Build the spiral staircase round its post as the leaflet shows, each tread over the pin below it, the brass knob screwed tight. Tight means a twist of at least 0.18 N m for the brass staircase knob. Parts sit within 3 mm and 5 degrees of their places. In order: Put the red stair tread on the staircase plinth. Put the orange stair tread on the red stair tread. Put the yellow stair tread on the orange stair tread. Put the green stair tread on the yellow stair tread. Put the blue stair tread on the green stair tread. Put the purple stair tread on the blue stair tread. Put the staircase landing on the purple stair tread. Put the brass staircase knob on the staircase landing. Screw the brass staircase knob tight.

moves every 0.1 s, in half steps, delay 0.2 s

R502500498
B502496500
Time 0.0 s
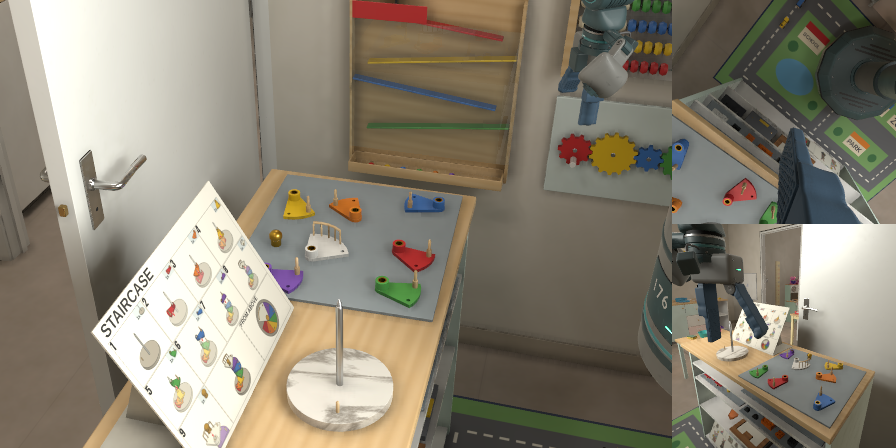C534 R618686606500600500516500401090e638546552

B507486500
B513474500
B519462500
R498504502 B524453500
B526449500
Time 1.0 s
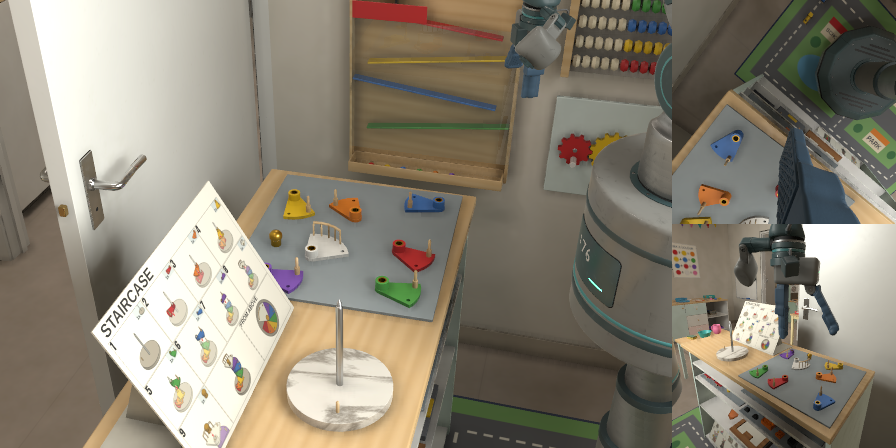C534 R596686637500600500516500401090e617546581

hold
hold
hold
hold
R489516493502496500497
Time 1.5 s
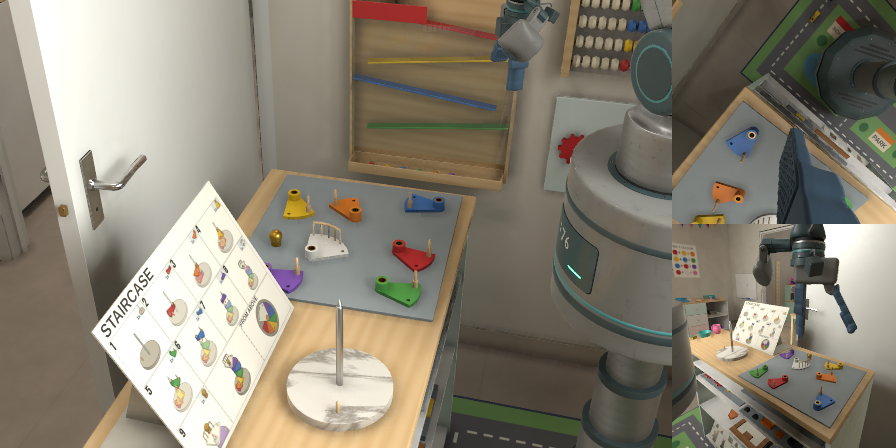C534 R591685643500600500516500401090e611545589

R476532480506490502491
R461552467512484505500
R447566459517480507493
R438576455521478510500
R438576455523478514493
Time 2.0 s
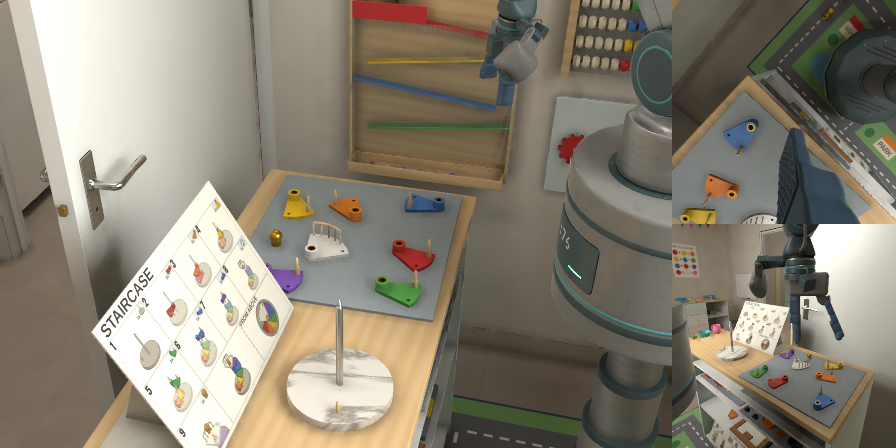C534 R584694639498600506524507403077e607547591

R449562462521484514500
R462546471515488513500
R462540473511490515500
R462540473509490515493
R460546469500492520500
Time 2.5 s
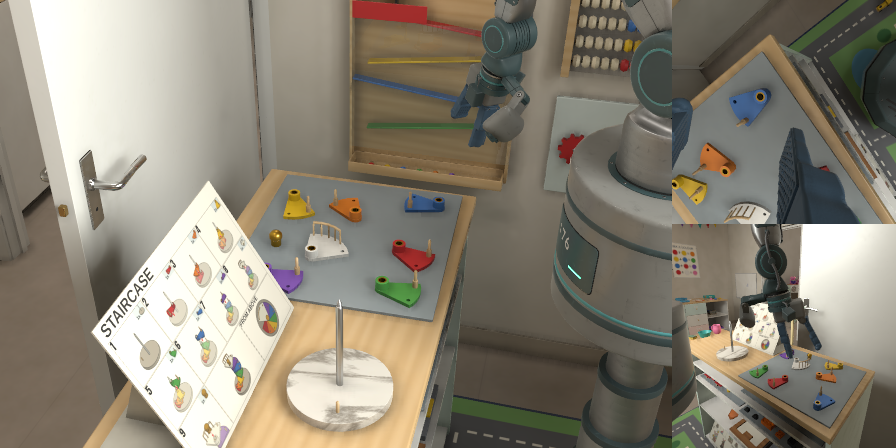C534 R570710630485596522537526411067e593556595

R453554462490494529500
R447560457481496537494
R444562453469498540500
R442564447457496539495
R442566445451492532500
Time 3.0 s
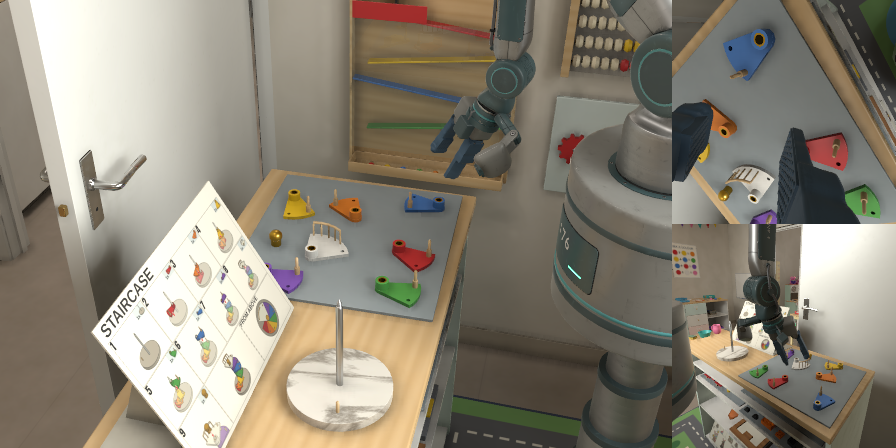C534 R557725620462591515535529411054e586570604

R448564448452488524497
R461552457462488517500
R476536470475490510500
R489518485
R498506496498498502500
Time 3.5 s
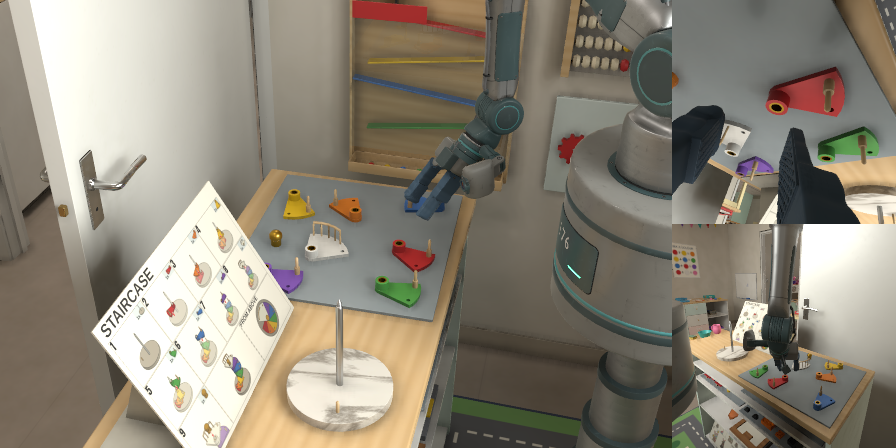C534 R543740608443579478539502408046e583594617

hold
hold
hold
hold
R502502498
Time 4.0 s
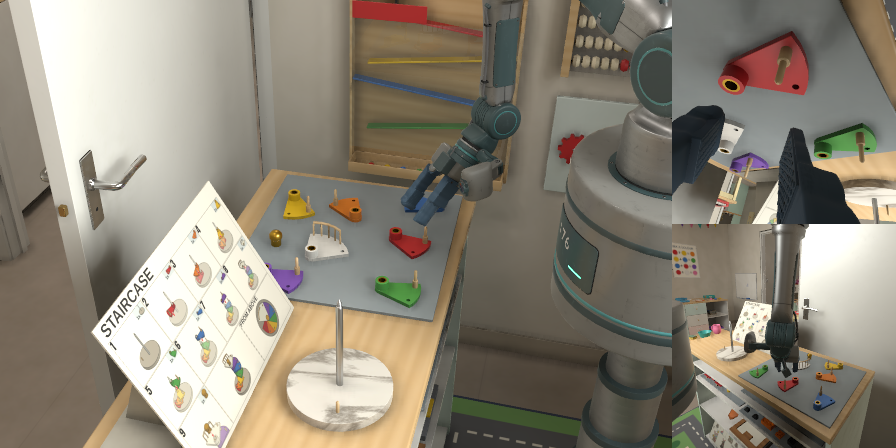C534 R542742607443578475540500408046e582598618

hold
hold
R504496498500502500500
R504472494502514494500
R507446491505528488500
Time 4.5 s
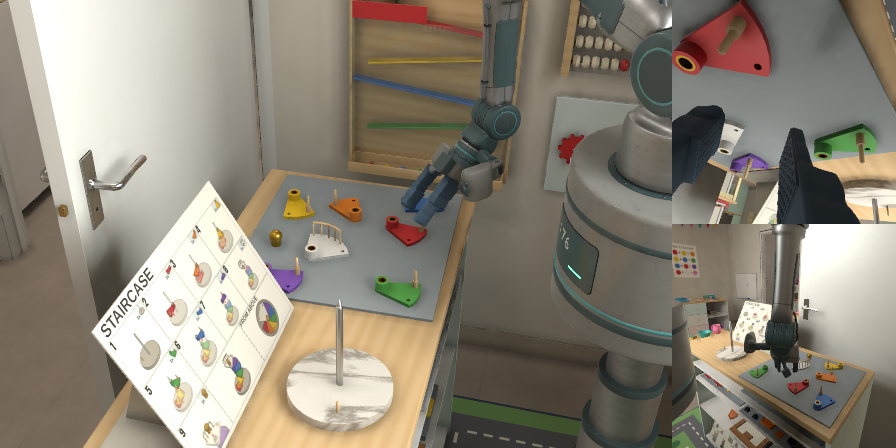C534 R542742607443578475540500408046e582598619

R507422485505542482500
R511412483504550480500
R513414483502554478500
R515422483500556478500
R514434481498554478500
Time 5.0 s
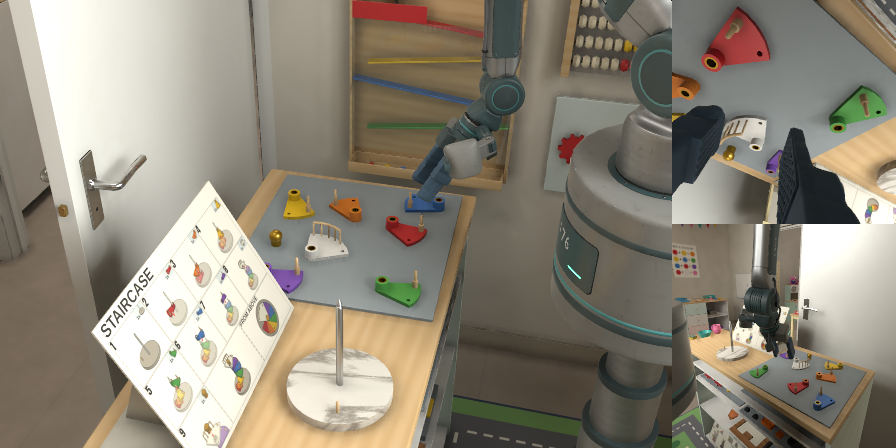C534 R544723604449586497506500400046e580577606

R514450479496554478500
R514472479494554479500
R514494481494550481500
R513514485493540485500
R509522489495528490500
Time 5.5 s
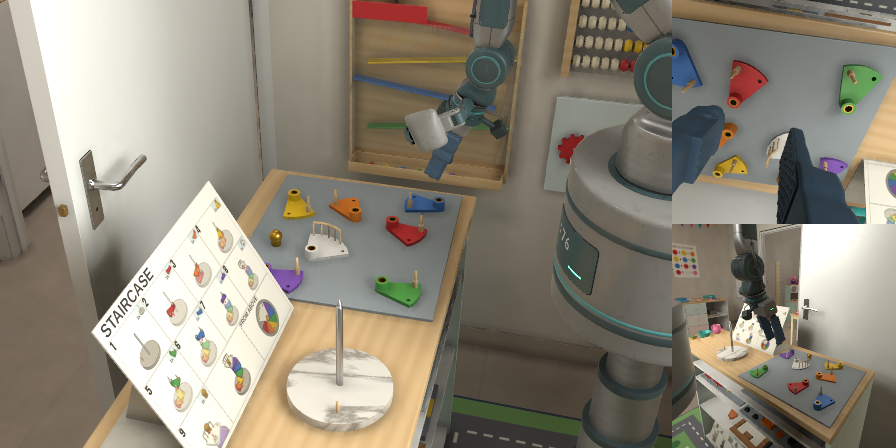C534 R548710599470594514455500410046e578556582

R504516494497514494500
R502506496
hold
hold
R497516516503484506500
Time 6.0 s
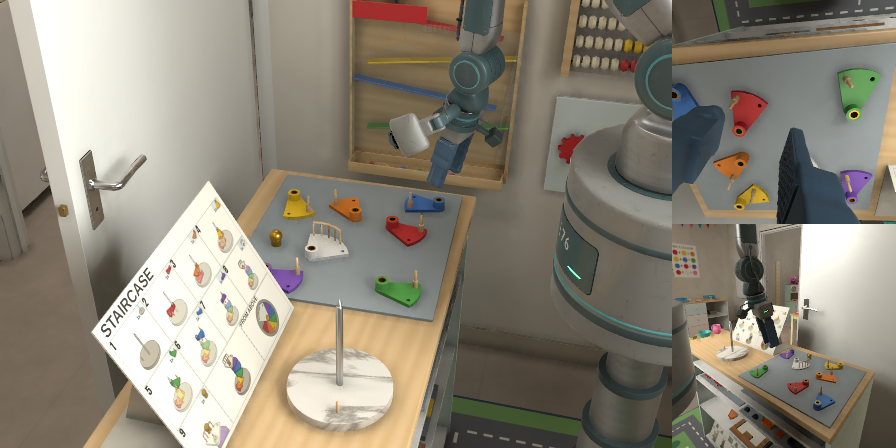C534 R549713597480597515440500420046e573557578

R493530534507470511500
R490544549509458517500
R485548555508450521500
R485552557506446523500
R483554557504444524500
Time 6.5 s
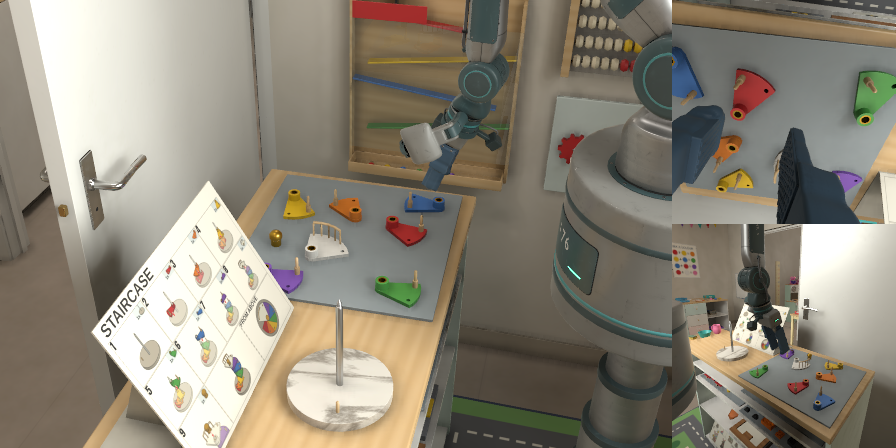C534 R547720605468594513462500407046e573564588

R485554555502444524500
R485552555500446524500
R488550553498448524500
R490548549496450522500
R495540540495460518500
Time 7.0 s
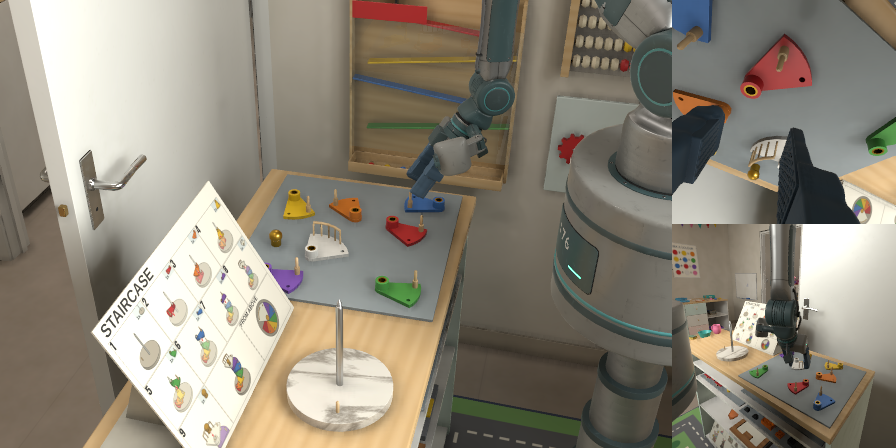C534 R542734621446584492514500401046e582584612

R498528526495472512500
R501514512500486506500
R502504502502496502500
R502500498
hold
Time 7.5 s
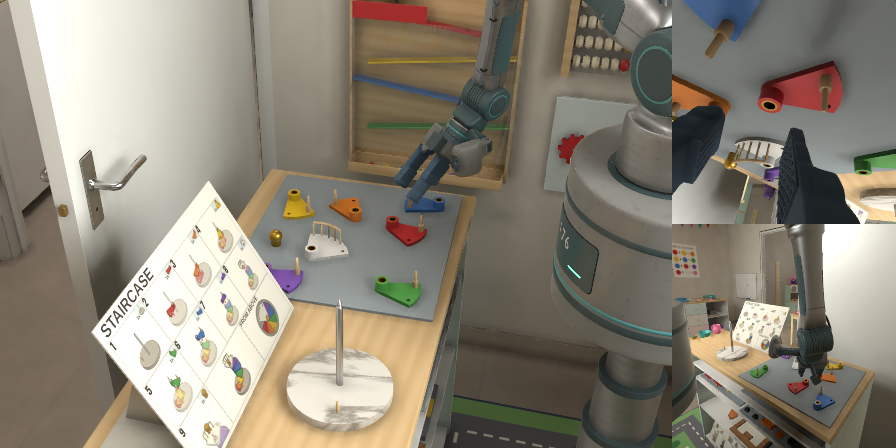C534 R540742630442577474541500409046e589601623

R500504498
R492512495
R485524493500500500497
R477534490
R471540490500500500494
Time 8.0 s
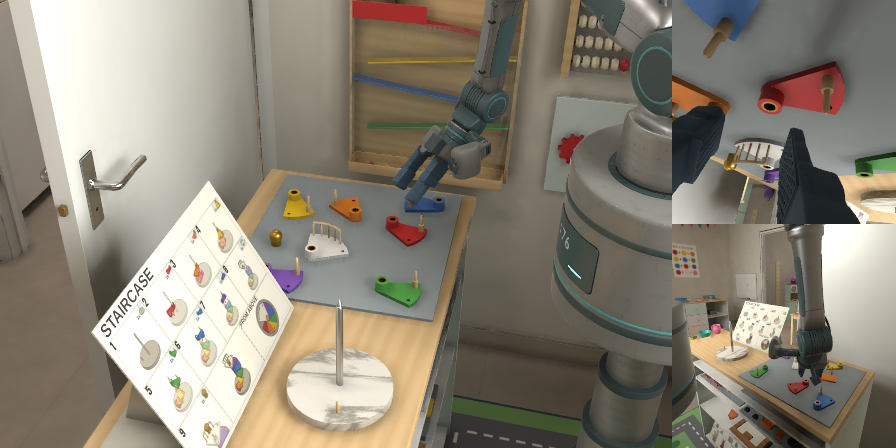C534 R539743629442577474541500409046e588602623

R469544489
R473542492502500500497
R480536494
R490526497
R496514498
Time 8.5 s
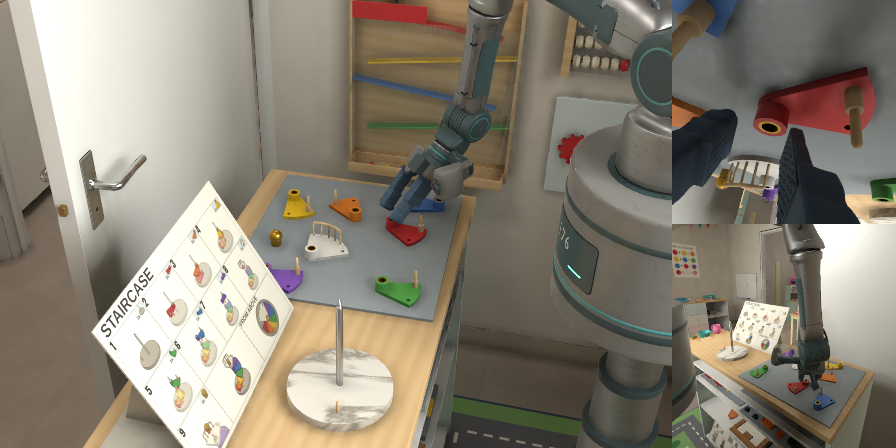C534 R531754627442577474541500409037e581613622

hold
hold
R502500500500502500463
hold
R502500498
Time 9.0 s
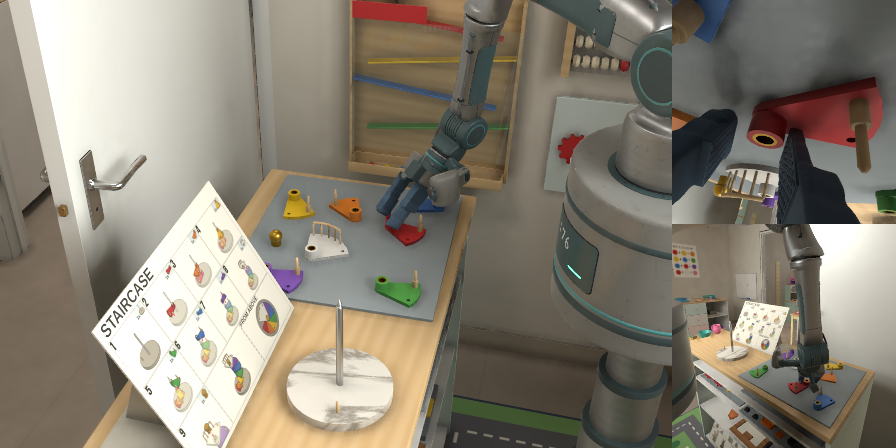C534 R530757627442577474541500409037e580616622

hold
hold
hold
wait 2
R500478498
R500452494
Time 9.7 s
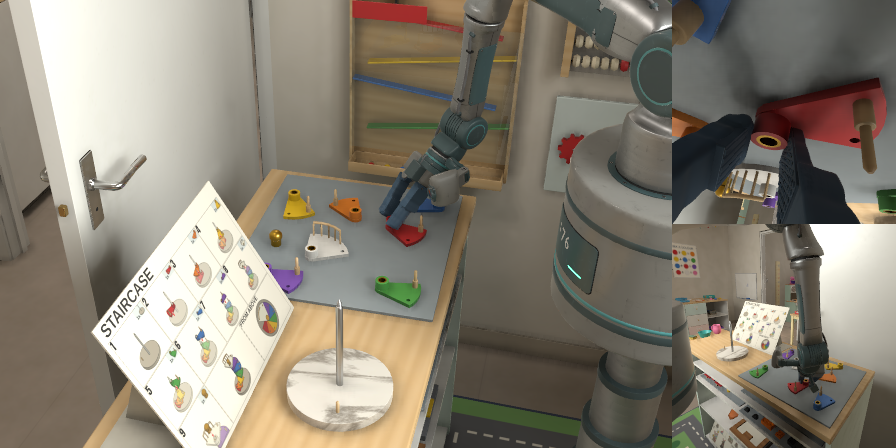C534 R530757627442577474540500408025e580616622

R498430478500502500500
R492420457500504500500
R482424428498508500500
R478436406498512502500
R475446394500514502500
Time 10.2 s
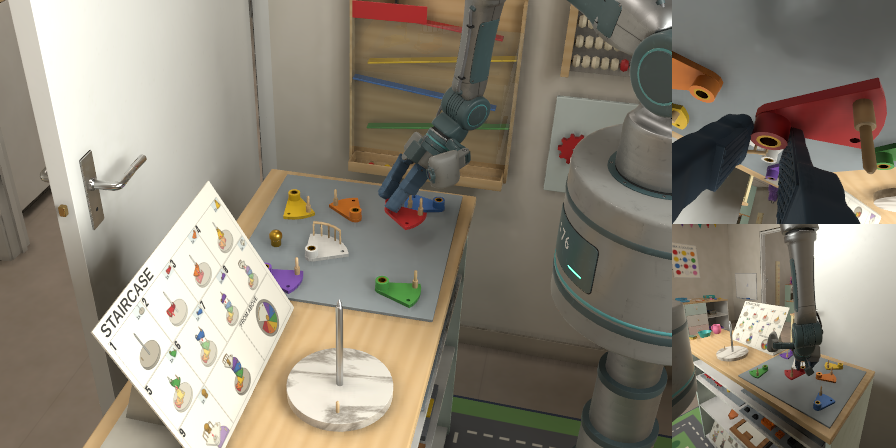C534 R528741620441577477537500407025e579602618

R475448392500514500500
R475450390498514500500
R475452390498512502500
R475454390498512502500
R475456390498514500500
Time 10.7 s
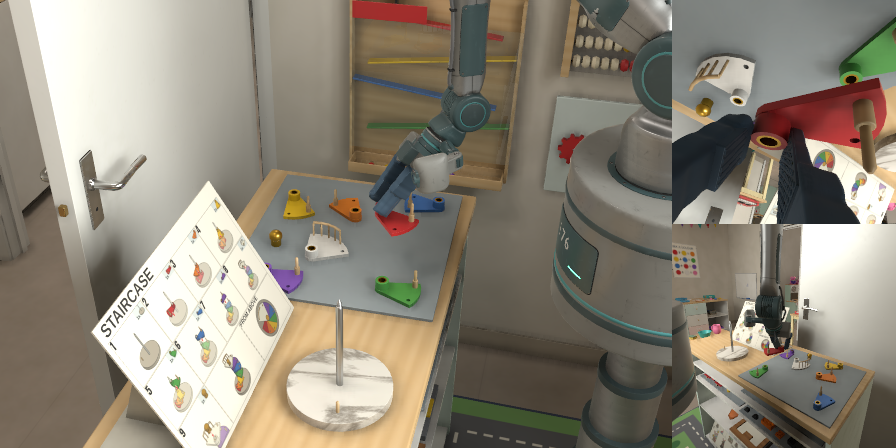C534 R521726591439578485524500403025e567583599

R473458387500516500500
R473460385500514500500
R473462385500514502500
R473466387500514502500
R473470385500514500500
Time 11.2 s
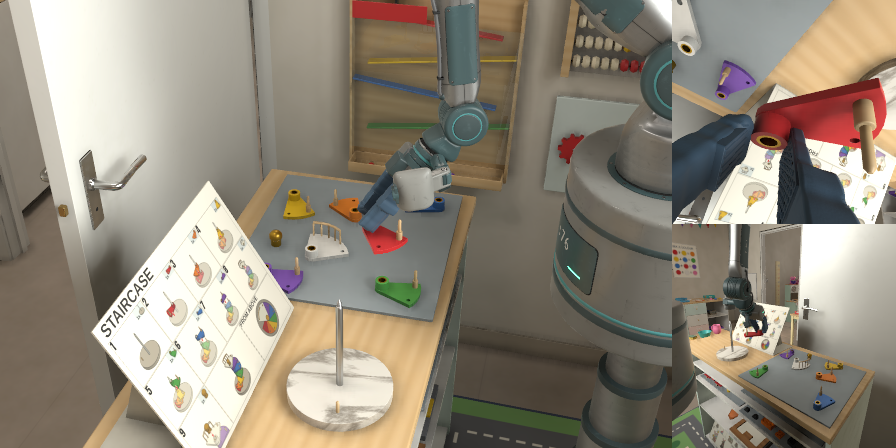C534 R513714560437578493510499401025e554571569

R474476383498514500500
R474478383498514502500
R471480385500514502500
R473482391500514500500
R478486404500512500500
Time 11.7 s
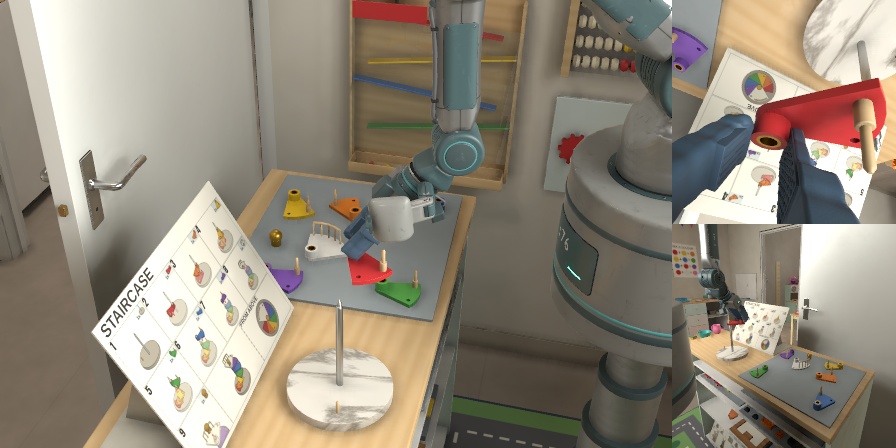C534 R505707529436577501496498400025e553563532

R484496430500510502500
R492506457
R496508482498502500500
R500504496
hold
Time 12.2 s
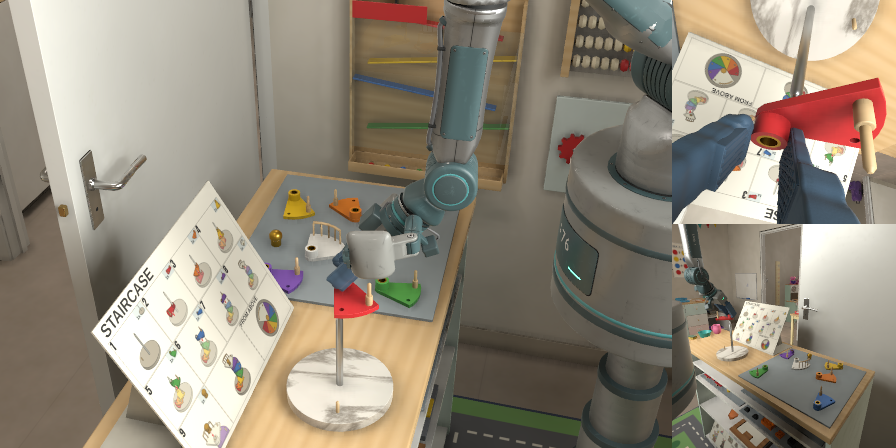C534 R500705508437577507487498401025e558563510

hold
hold
hold
R502500502
R500500504
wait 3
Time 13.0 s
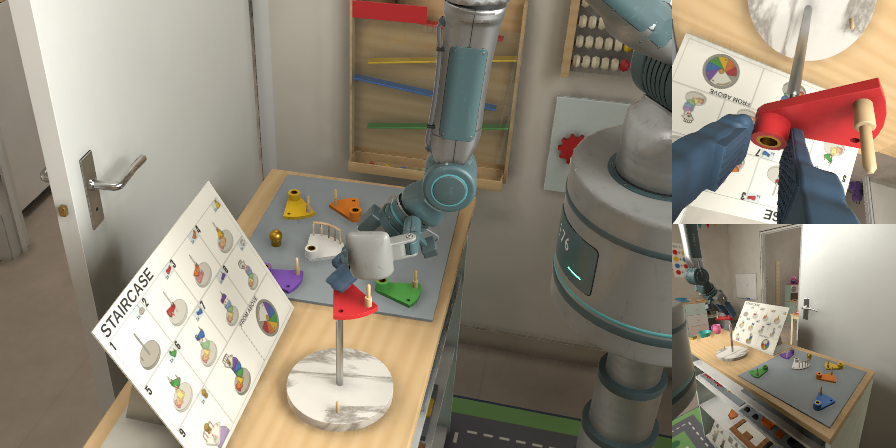C534 R500705508437577507487498401025e558563509

R499506490
R496510480
R497516484
R500522496
R502526502
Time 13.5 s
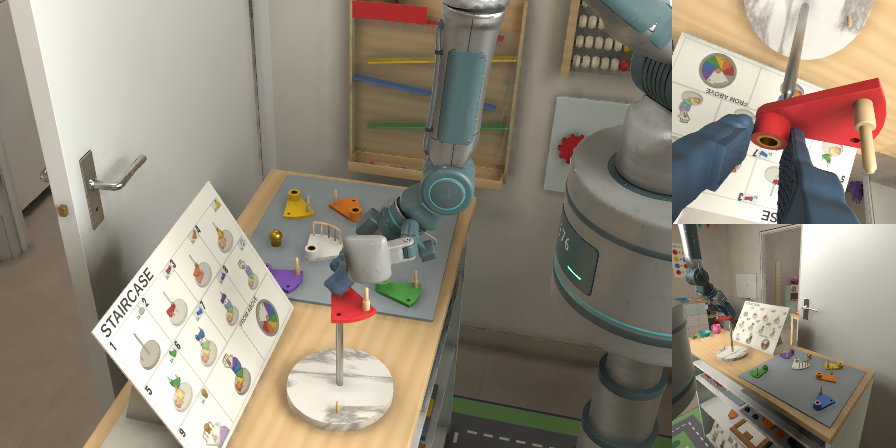C534 R499707506437577507486498401025e557565507

R504532502
R502536500
R502540500
R504548502
R504554502
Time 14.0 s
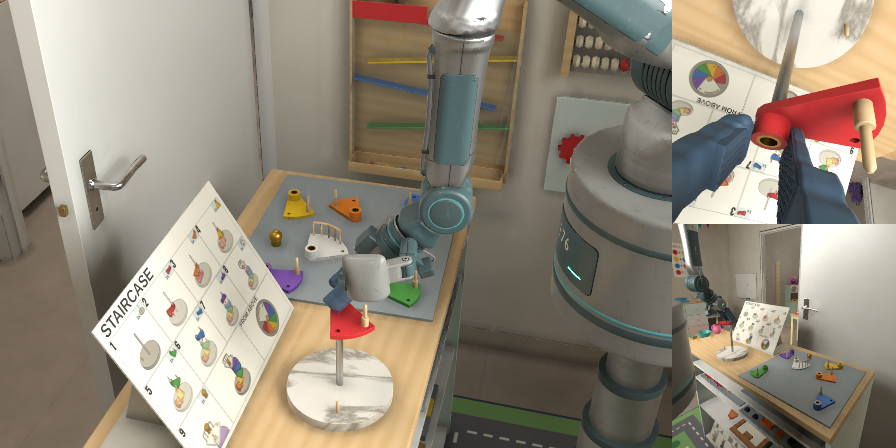C534 R499714505437577507487498401025e553571506

R504558500
R504558502
R504556502
R504556500
R504558500
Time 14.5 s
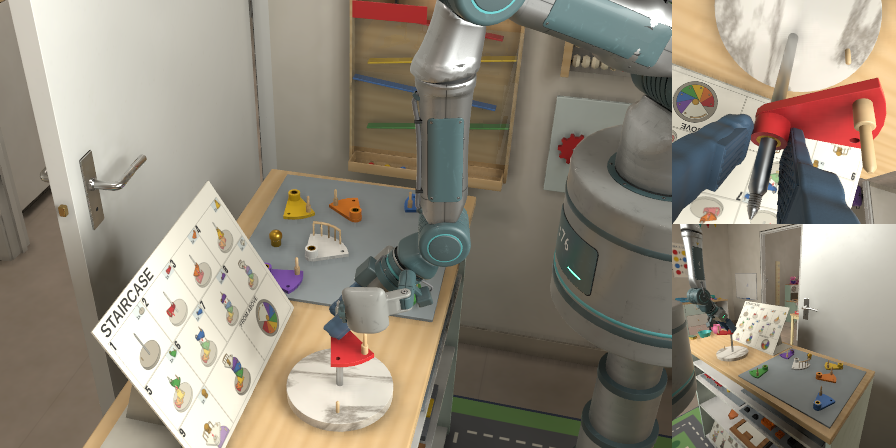C534 R499730506436577507487498401025e544588502

R504558502
R504550502
R504540500
R504524500
hold
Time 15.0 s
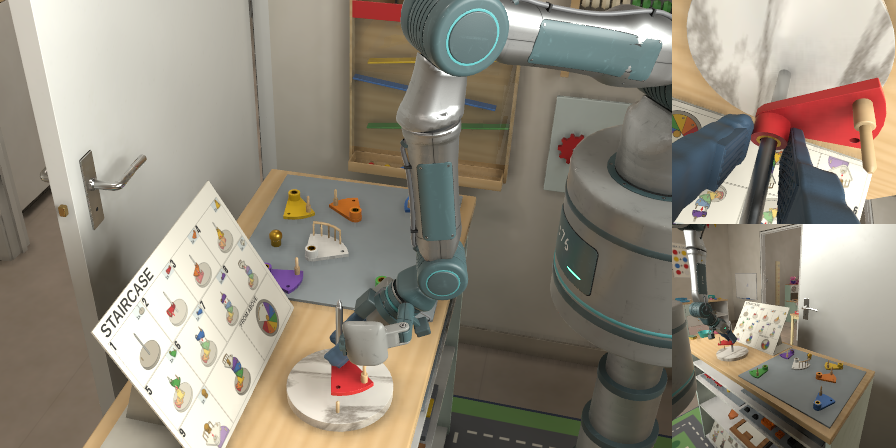C534 R499743506437577507487498401025e540599501

hold
R504500502
hold
R504506502
R504512502
R504514502
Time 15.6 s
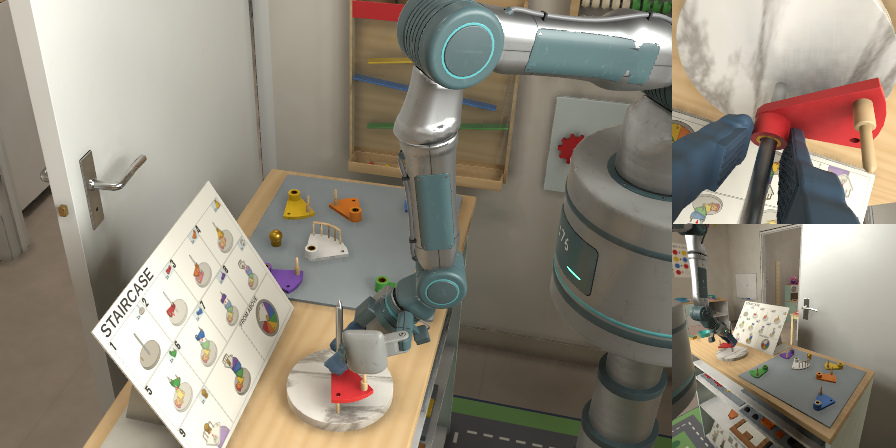C534 R499746506437577507487498401025e539602500

R504512502
R504514500
R504518500500500498500
R504524502
R504526502
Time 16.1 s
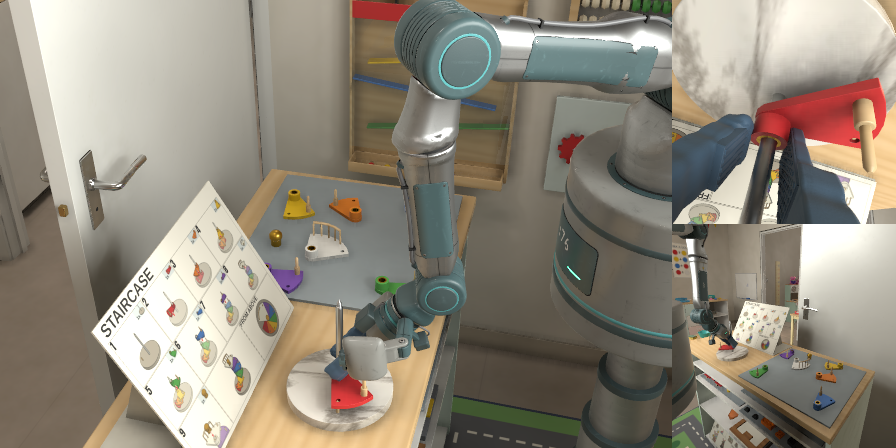C534 R499750505437577507487498401025e538606500

hold
R504506500
hold
hold
R504500502500500500521
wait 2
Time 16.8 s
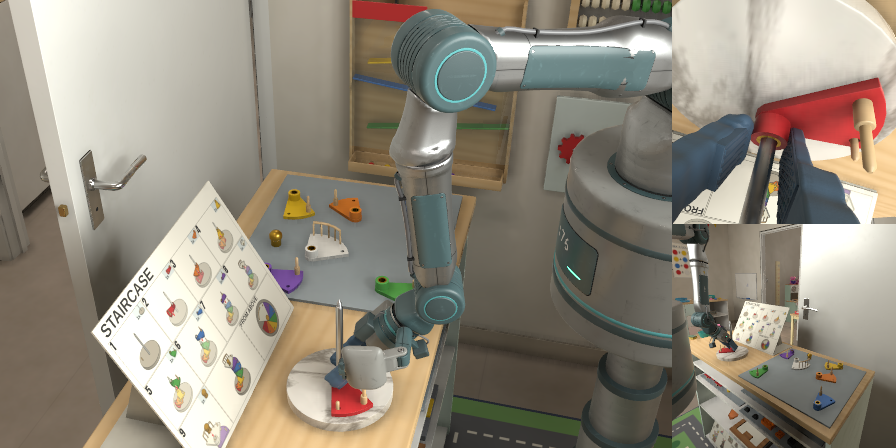C534 R499754506437577507486498401025e537610500

hold
hold
hold
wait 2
R516486497
R533468493
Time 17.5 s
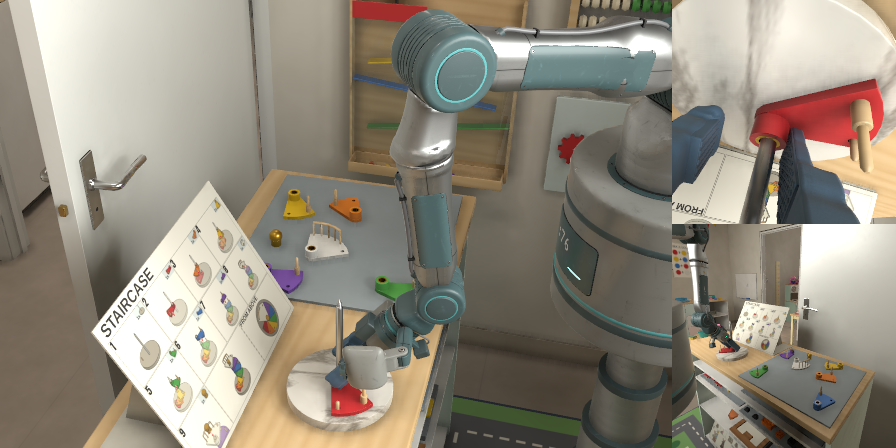C534 R499754505437577507486498401046e537610500

R552450498500504500500
R563442515500510500500
R558444555500524500500
R543454592500538500500
R528464617502546500500
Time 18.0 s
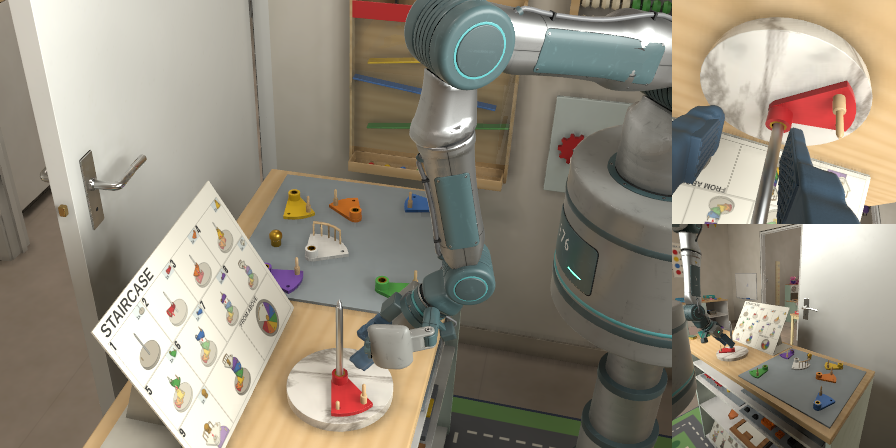C534 R511743507438578510481498402046e541601496

R521470628502552500500
R515474634504554502500
R513480634504554500500
R509484633504556500500
R505488633502556500500
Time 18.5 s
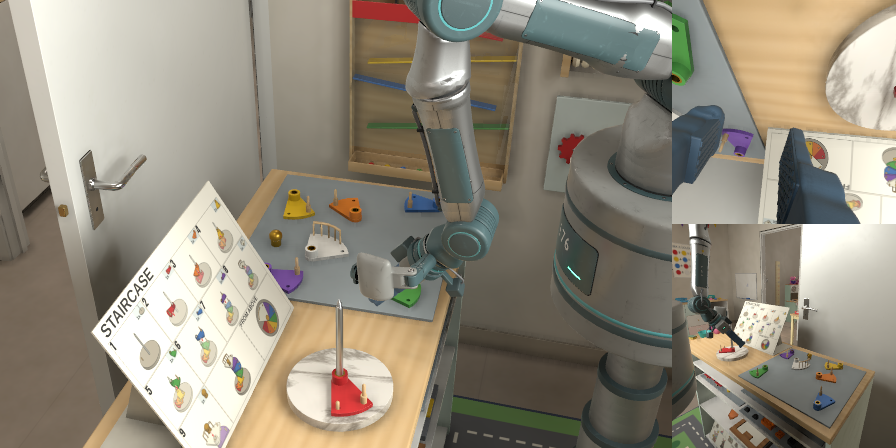C534 R517734539448577536441498420046e540591511

R501494629502554500500
R497498628504554500500
R496502624504554500500
R492508622504552500500
R488512617502550500500
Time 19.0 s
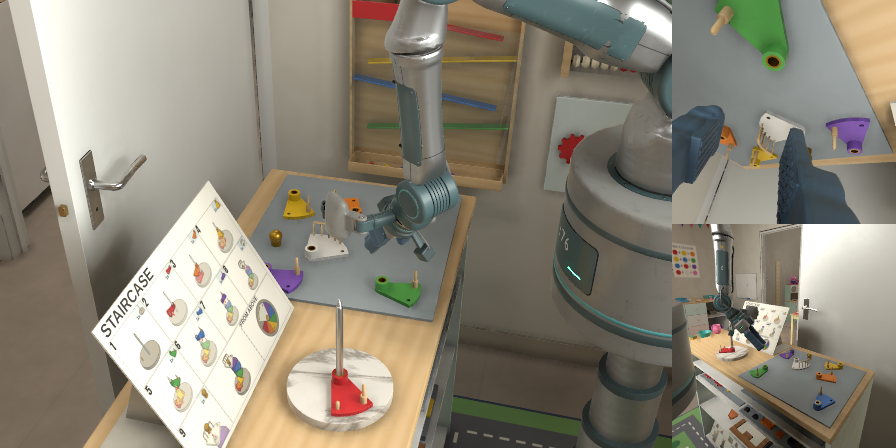C534 R517731574472577558409499458046e538587534

R486514615502550500500
R485516611502550498500
R481520607502548498500
R477524602502544500500
R476526598502542500500
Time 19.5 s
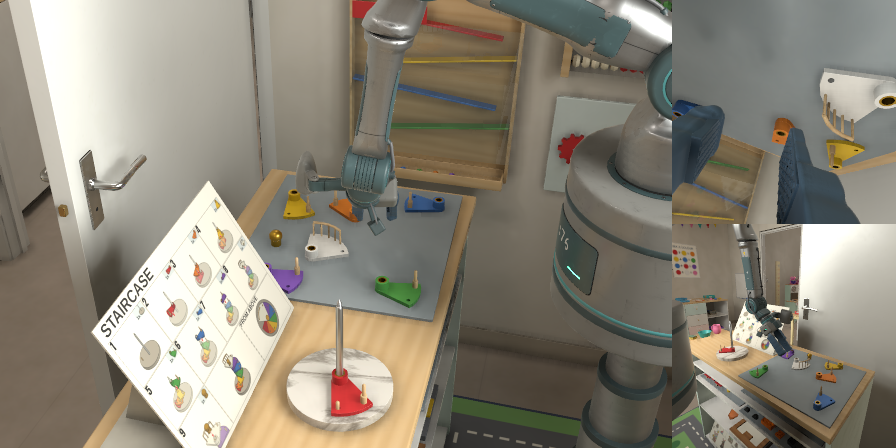C534 R513735605503576564400500504046e538594555

R476526594504542500500
R475526586504540500500
R480522567502530500500
R486516547502520502500
R492508523502510502500
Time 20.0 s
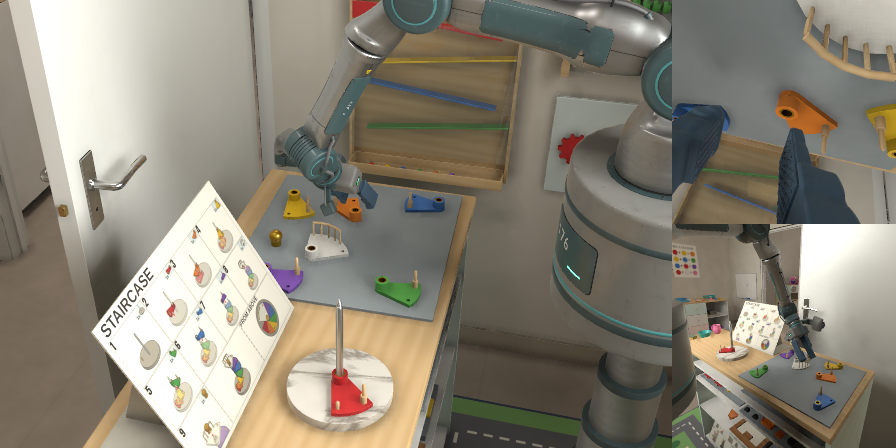C534 R506741631528576559409501542046e537612571

hold
hold
hold
hold
R502500500
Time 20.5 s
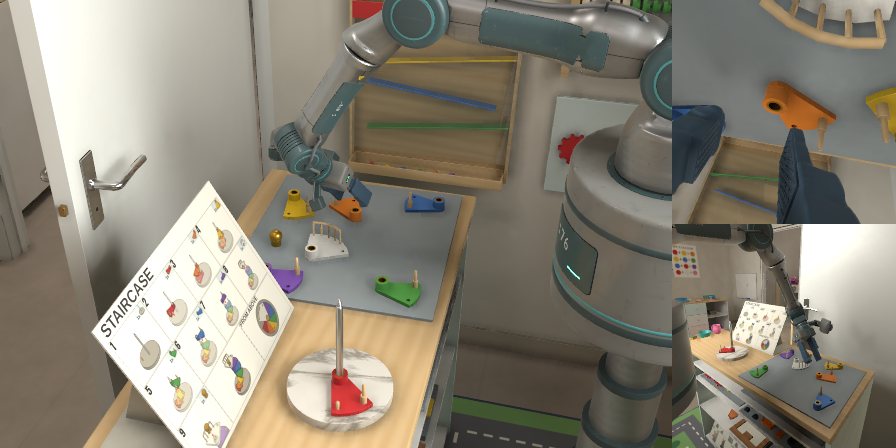C534 R505743635532576557412500548046e538620575

hold
R502500498
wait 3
R507516509500500500497
R514532521500500500495
R519546532
R519550532500500500494
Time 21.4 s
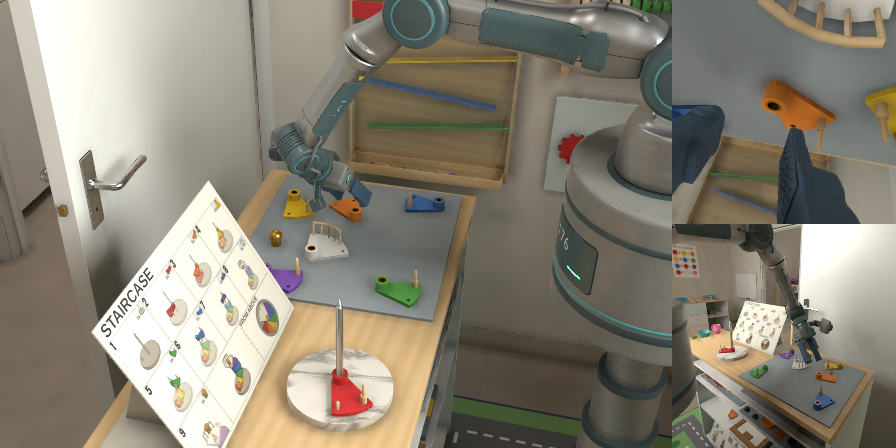C534 R505745637532575557412500548046e538623576

R518546526
R515536515
R510520505
hold
hold
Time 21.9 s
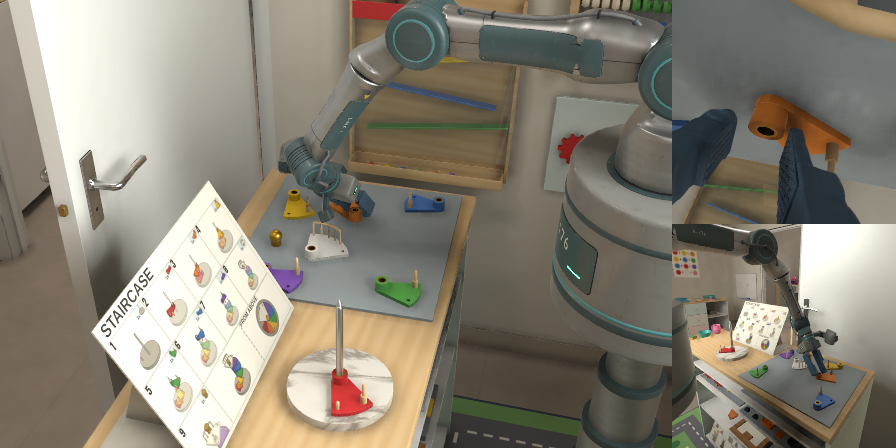C534 R509756644532575557412501548037e540632580

R502500498500500502463
hold
hold
hold
hold
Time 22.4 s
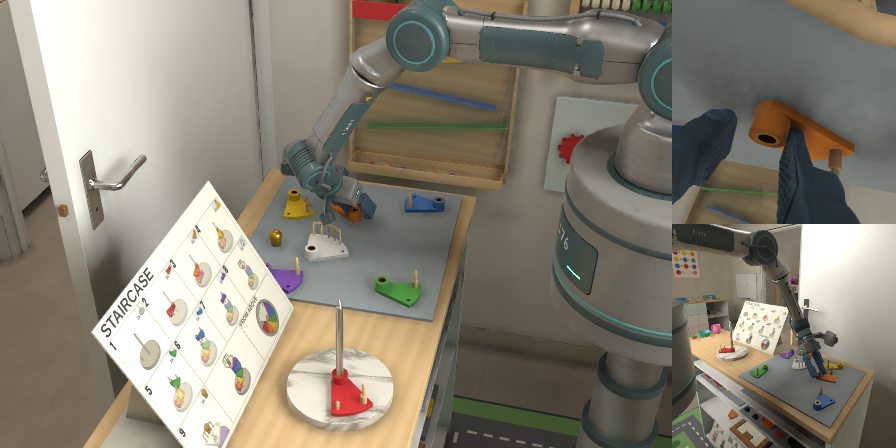C534 R509757644532576557412500548035e540632581

hold
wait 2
R502478500
R502452496502496498500
R506428480505484492500
R512420457509468483500
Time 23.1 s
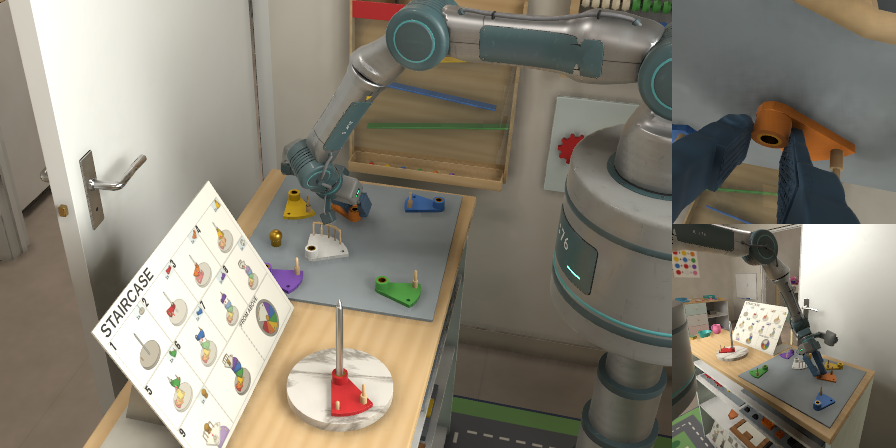C534 R509755644531576557412500548025e540631581

R516430429514440471500
R520450405515416463500
R519462393511406463500
R517466391504404470500
R515472395496410480500
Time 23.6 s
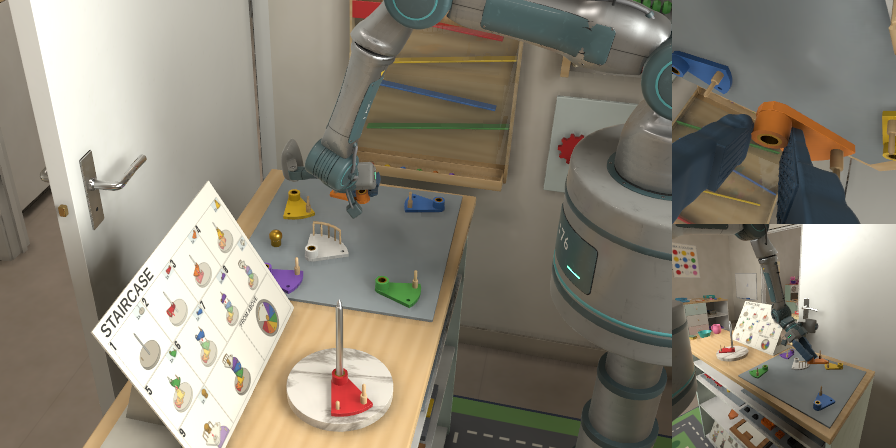C534 R512737629515565575401515506025e537608568

R513476397487416485500
R510478399481424492500
R508478400474432498500
R504478404470438502500
R502478406467442505500
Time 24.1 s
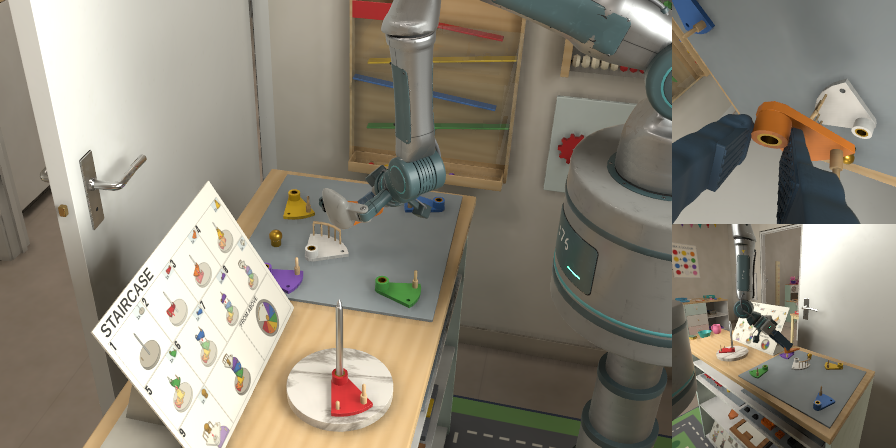C534 R516729601465569564433529432025e540591559

R500478404465444509500
R498476404465444509500
R494476403465444509500
R492474405465444511500
R492472405467440511500
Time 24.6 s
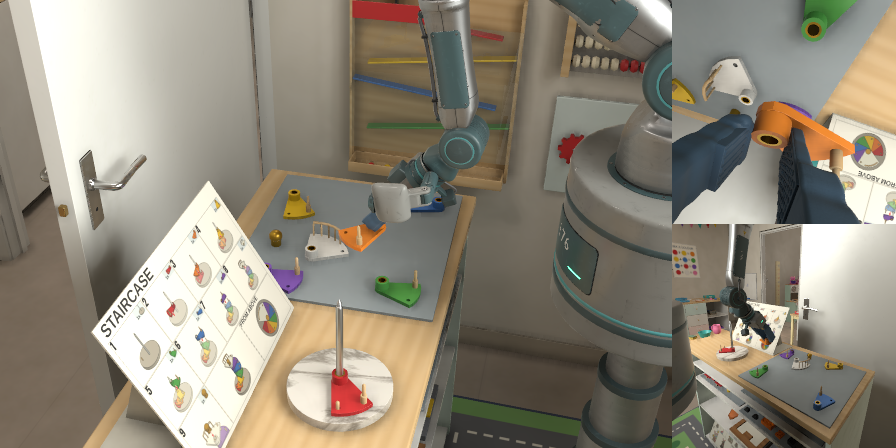C534 R516722574439578516479503402025e549579567

R490472405473434512500
R488472403479428512500
R486472403483424513500
R484472402491418513500
R484472404501410514500
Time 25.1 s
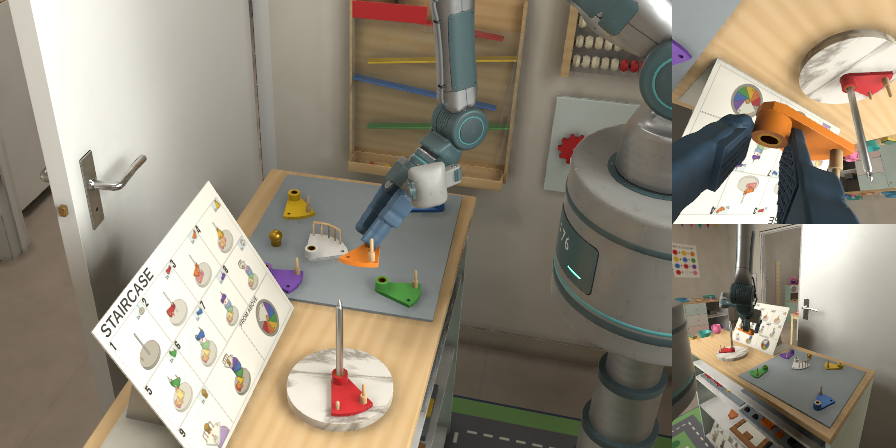C534 R514715548441569460537479410025e553576574

R484472402509406515500
R484474402517404515500
R482474406523408518500
R481476412523418518500
R486490433515444513500
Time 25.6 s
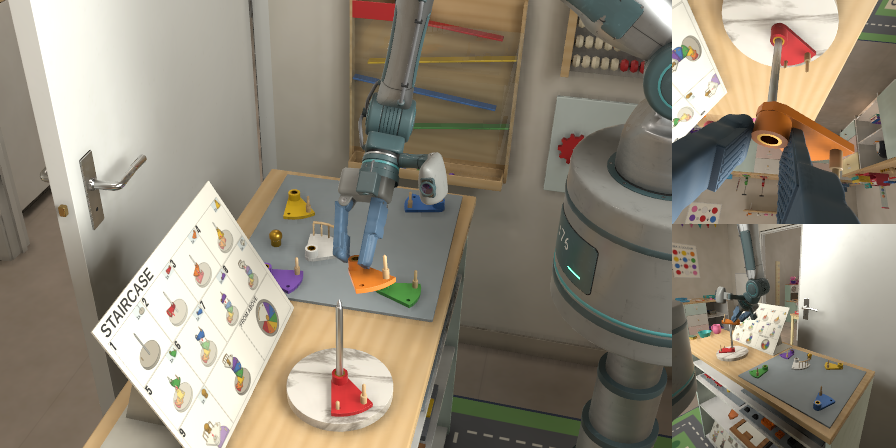C534 R509706519489569428597491476025e548573554

R490502455507472507500
R496504480
R500502494500498502500
hold
hold
